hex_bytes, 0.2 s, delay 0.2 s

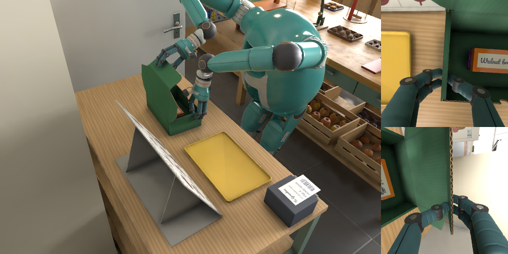R -101 658 1136, -77 46 -43, -40 -89 -23, 0, tips 0 2 139, 12 17 150, -12 17 149. L 30 822 1024, -20 97 -11, -49 0 87, 5, tips 0 11 144, 12 -11 145, -12 -11 146. Base. Camera 888, 1 65 76, 100 -2 0

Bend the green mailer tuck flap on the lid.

8048467CA890800800E828007968148008387F580083E7F47FF7FC7ED800800800DDF8008508028007BF8008007BD801800800800
